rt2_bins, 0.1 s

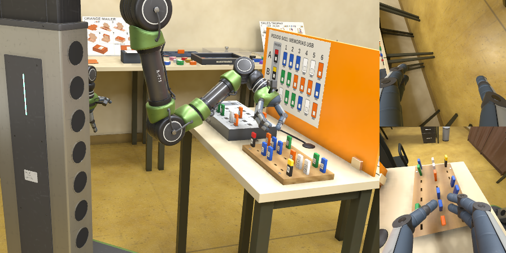R 271 -587 853, -69 -37 -62, -54 83 10, 18, tips 0 -18 145, 12 17 147, -12 17 147. L 510 221 700, 72 0 -69, -69 0 -72, 126, tips 0 75 145, 12 -74 147, -12 -74 147. Base. Camera -1029 -807 1263, 89 34 -31, 38 -93 5

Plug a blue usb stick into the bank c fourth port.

0 128 128 120 128 128 128 220 128 128 128 128 128 128 128 128 128 128 128 128 128 128 128 0 128 128 128 128 128 128 128 128 128 128 128 128
